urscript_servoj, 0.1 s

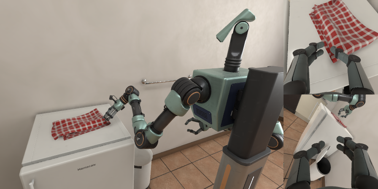R joints -39 5 122 90 -68 -50, 277 -33 845, 32 94 -12, 70 -15 70, 30, tips 0 -24 145, 12 23 147, -12 23 146. L joints 15 22 112 -24 -109 149, 496 489 926, 21 70 -68, 96 -28 0, 16, tips 0 8 145, 12 -24 147, -12 -27 147. Torso joints 659. Camera -395 687 1419, 83 -43 -35, -44 -90 4
servoj([-0.6813, 0.0882, 2.1295, 1.5643, -1.1856, -0.8743]) # right
rq_move(194) # right
set_thumb([0.000, -0.024, 0.145]) # right
set_index([0.012, 0.023, 0.147]) # right
set_middle([-0.012, 0.023, 0.146]) # right
servoj([0.2533, 0.3872, 1.9579, -0.4153, -1.8959, 2.6086]) # left
rq_move(222) # left
set_thumb([0.000, 0.008, 0.145]) # left
set_index([0.012, -0.024, 0.147]) # left
set_middle([-0.012, -0.027, 0.147]) # left
set_torso([0.659])

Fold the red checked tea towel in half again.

rq_move(193) # right
set_thumb([0.000, -0.024, 0.146]) # right
set_index([0.012, 0.024, 0.146]) # right
servoj([0.2543, 0.3723, 1.9632, -0.4300, -1.8975, 2.6001]) # left
rq_move(221) # left
